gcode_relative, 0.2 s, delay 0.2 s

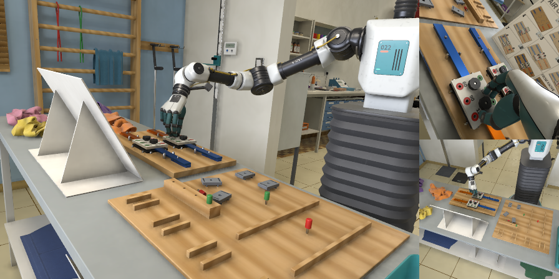R 473 -580 62, 0 1 -100, 93 37 1, 33, tips 14 23 124, 24 71 125, 6 71 125, -11 40 66, -21 39 59. Base. Camera 1242 216 315, -75 -62 -24, -65 76 7

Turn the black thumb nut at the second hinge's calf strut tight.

G91 G1 X0.0 Y0.0 Z0.0 A0.0 B0.0 C0.0 S30.9
M100 (thumb) 0.7 3.0 -0.2
M100 (index) 0.0 -1.8 0.7
M100 (middle) 0.8 -1.8 -0.3
